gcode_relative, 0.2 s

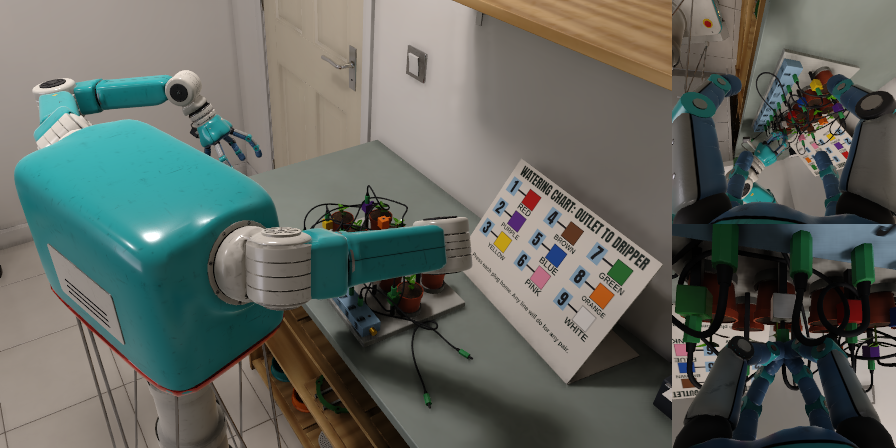R 441 -125 112, 81 -10 -58, 50 65 58, 1, tips 0 -5 119, 5 0 119, 0 9 121, -10 0 121. L 395 254 237, 22 -49 -84, 74 65 -18, 99, tips 0 56 123, 56 0 123, 0 -56 123, -56 0 124. Base. Camera -406 -787 1003, 60 54 -59, 67 -74 0

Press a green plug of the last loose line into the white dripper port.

T1 G91 G1 X-0.2 Y0.7 Z-4.9 A0.0 B0.0 C0.0 S0.0
T2 G91 G1 X0.0 Y0.0 Z0.0 A0.0 B0.0 C0.0 S99.5
